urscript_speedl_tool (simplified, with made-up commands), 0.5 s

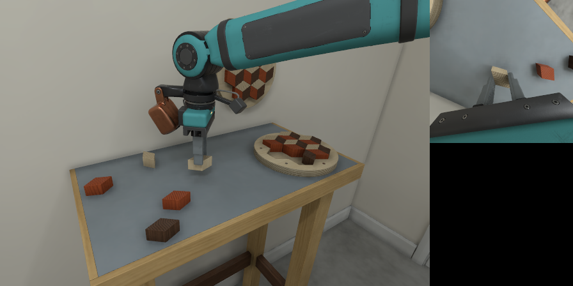R -27 281 511, 0 100 0, -16 0 -99, 29. Camera 342, 1 44 90, 100 -2 0

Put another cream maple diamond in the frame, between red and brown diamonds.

speedl(in_tool([0.181, -0.087, -0.016, -0.01, 0.00, -0.15]), a=5)
rq_move(202)
